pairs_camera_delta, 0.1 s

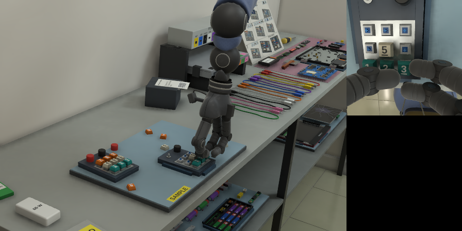R 93 106 1398, -14 95 28, 56 -15 81, 5, tips 0 -16 159, 15 15 161, -15 7 159. Base. Camera 654, 7 -93 -37

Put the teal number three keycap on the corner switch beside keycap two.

position x=+0 y=+0 z=+0 grip=+7 thumb thumb_x=+0 thumb_y=-4 thumb_z=+0 index index_x=+0 index_y=+3 index_z=+0 middle middle_x=+0 middle_y=+4 middle_z=+0 | base forward=+0 left=+0 turn_left=+0.0
